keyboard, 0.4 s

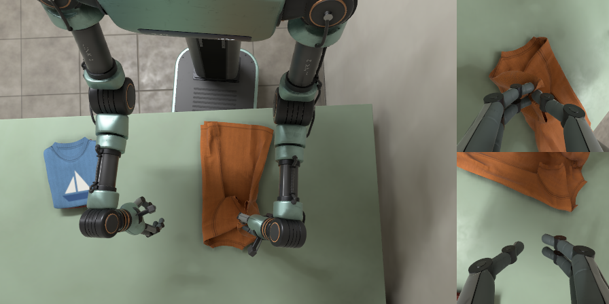R -214 1088 -122, 37 93 -3, 40 -19 -90, 28, tips 0 -23 146, 12 22 147, -12 22 147. L 60 1099 -146, -38 93 -2, -76 -30 57, 0, tips 0 7 144, 12 -6 145, -12 -8 145. Base. Camera 1215, 1 100 6, 100 -1 0

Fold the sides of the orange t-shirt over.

L> a32 f16 s1
